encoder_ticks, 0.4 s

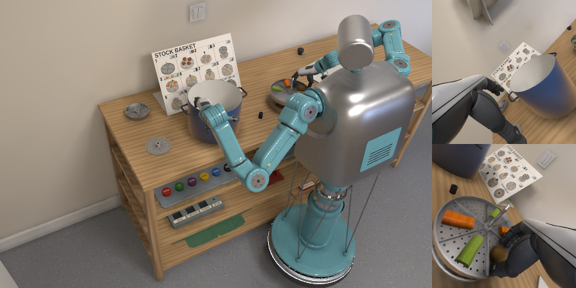R joints 105 47 -118 127 40 -49 71, 447 -123 916, 3 2 -100, 85 52 4, 46, tips 15 16 125, 21 78 126, 4 77 125. L joints -12 44 80 122 90 -97 -18, 292 520 1092, 34 -6 -94, -92 16 -34, 96, tips 15 12 123, 21 -106 124, 4 -106 125. Torso joints 298. Base. Camera -748 1096 2128, 61 -37 -70, -50 -87 3
3242,2582,705,3498,2501,1490,2861,46,15,16,125,21,78,126,4,77,125,1908,2547,2963,3434,3072,946,1838,96,15,12,123,21,-106,124,4,-106,125,298,0,0,2048

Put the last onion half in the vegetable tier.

3375,2662,681,3534,2622,1476,2821,56,15,11,125,21,83,126,4,82,125,1909,2557,2973,3434,3080,940,1848,96,15,12,123,21,-106,124,4,-106,125,292,0,0,2048
